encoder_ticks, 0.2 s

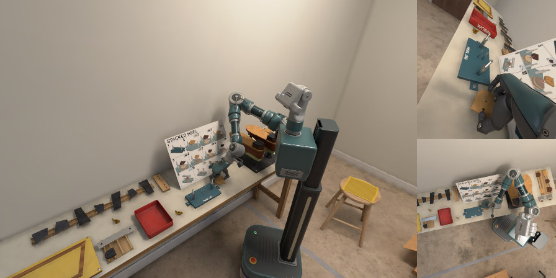R joints 107 24 -127 132 38 -57 100, 398 35 18, -1 -2 -100, 87 50 -2, 34, tips 15 13 111, 15 80 112, 6 45 65, -10 41 57, -21 41 52. Torso joints 630. Base. Camera 225 1028 937, 20 -82 -53, -97 -24 1
3261,2322,602,3549,2482,1403,3180,34,15,13,111,15,80,112,6,45,65,-10,41,57,-21,41,52,630,0,0,2048

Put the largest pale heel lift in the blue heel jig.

3285,2322,607,3556,2507,1408,3175,19,16,17,111,16,76,112,6,45,65,-10,42,57,-21,41,52,630,0,0,2048
